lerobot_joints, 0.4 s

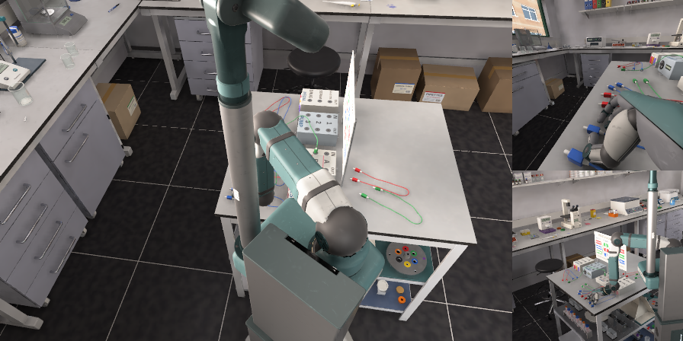R joints -70 76 104 -53 56, 218 540 2, -32 59 -74, 88 48 0, 13, tips 17 27 107, 17 66 108, 6 44 74. Torso joints 822. Base. Camera -366 -159 1173, 46 45 -76, 66 -75 -5
{"j1.pos": -70.0, "j2.pos": 75.9, "j3.pos": 103.8, "j4.pos": -53.1, "j5.pos": 56.3, "grip.pos": 13, "thumb_x.pos": 17.5, "thumb_y.pos": 27.4, "thumb_z.pos": 106.5, "index_x.pos": 17.4, "index_y.pos": 65.8, "index_z.pos": 107.6, "middle_x.pos": 6.4, "middle_y.pos": 43.9, "middle_z.pos": 74.2, "t1.pos": 822.2, "forward.pos": 0.0, "left.pos": 0.0, "turn_left.pos": 0.0}

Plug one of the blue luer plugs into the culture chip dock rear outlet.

{"j1.pos": -70.2, "j2.pos": 76.0, "j3.pos": 103.5, "j4.pos": -52.9, "j5.pos": 56.2, "grip.pos": 13, "thumb_x.pos": 17.1, "thumb_y.pos": 27.1, "thumb_z.pos": 106.6, "index_x.pos": 17.4, "index_y.pos": 66.3, "index_z.pos": 107.7, "middle_x.pos": 6.4, "middle_y.pos": 44.0, "middle_z.pos": 74.3, "t1.pos": 822.1, "forward.pos": 0.0, "left.pos": 0.0, "turn_left.pos": 0.0}
